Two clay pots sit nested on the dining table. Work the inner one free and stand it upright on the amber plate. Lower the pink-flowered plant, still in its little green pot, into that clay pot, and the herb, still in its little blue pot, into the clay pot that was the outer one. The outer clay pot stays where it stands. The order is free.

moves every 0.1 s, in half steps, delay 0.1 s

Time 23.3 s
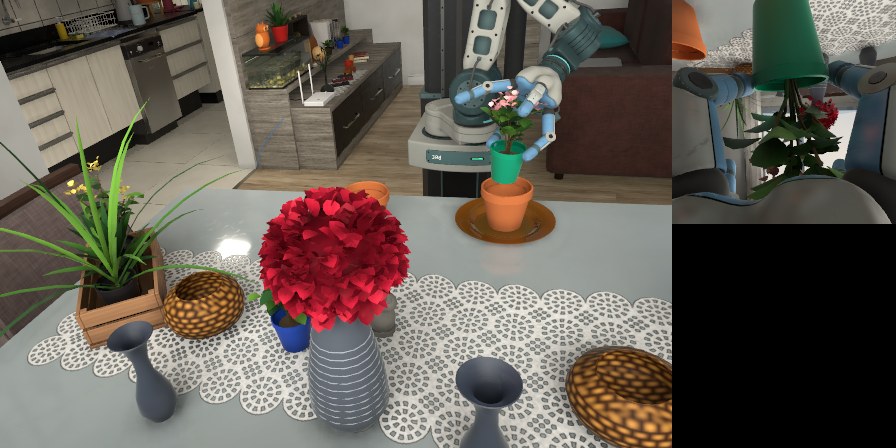C530 R571593491430550450509436423139t500449657i567500658m500607651r394500651e585525558

R512524532
R502520510
hold
hold
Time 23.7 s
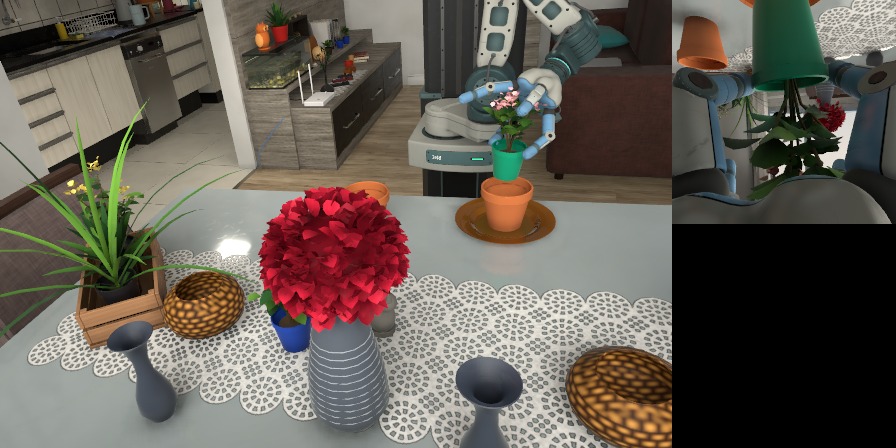C530 R574597499428550452507436424139t500449657i567500658m500607651r394500651e590525562

R501500502502500499500
hold
R502506499
R502518499e508502488
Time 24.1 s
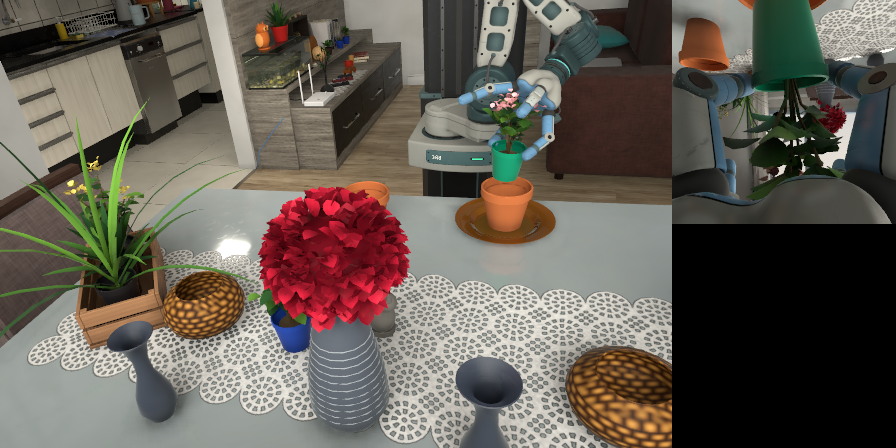C530 R574598500428550452507437423139t500449657i567500658m500607651r394500651e590525562

R503534501e510504478
R501546502e515508476
R503552501502500499500e521512479
R503550501e523512483
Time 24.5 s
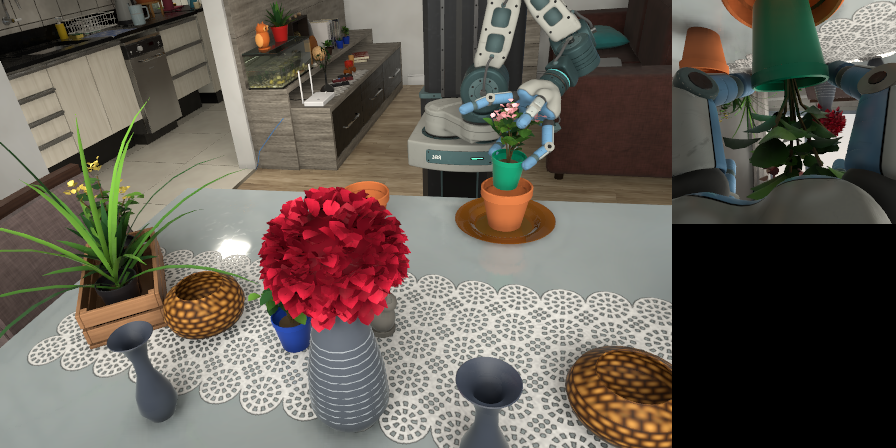C530 R574604499428550452507436423139t500449657i567500658m500607651r394500651e593526559

R501540502e516510486
R500528500e508508490
R500520500e506508493
R500516500e504506494
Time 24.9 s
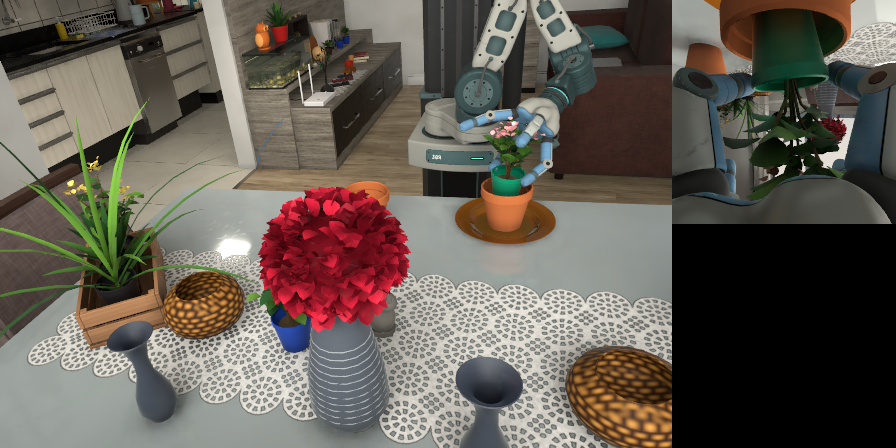C530 R575613500427550453507437423139t500449657i567500658m500607651r394500651e597529556

R501510502e501504497
hold
hold
hold
